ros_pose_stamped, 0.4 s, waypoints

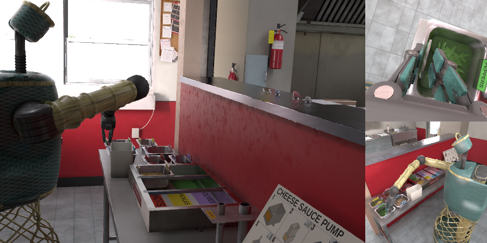R 592 548 100, 10 45 -88, 97 -22 0, 21. Camera -186 -1732 630, 48 86 -17, 87 -48 4
pose: {position: {x: 0.5925, y: 0.5478, z: 0.1002}, orientation: {x: -0.760, y: -0.604, z: -0.187, w: 0.150}}
gripper: {position: 0.0210}

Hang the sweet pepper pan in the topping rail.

pose: {position: {x: 0.5912, y: 0.5483, z: 0.0934}, orientation: {x: -0.757, y: -0.607, z: -0.190, w: 0.149}}
